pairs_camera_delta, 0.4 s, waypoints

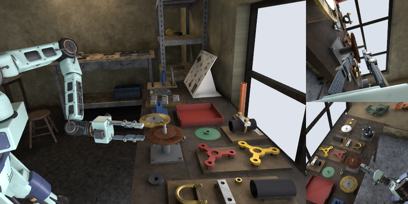R -57 115 802, 97 2 -26, -7 -94 -34, 39. Base. Camera 471, -7 -94 -34

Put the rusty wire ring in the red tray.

position x=+22 y=+4 z=-5 rotation rx=+0.1 ry=-0.1 rz=+0.3 | base forward=+0 left=+0 turn_left=+0.0
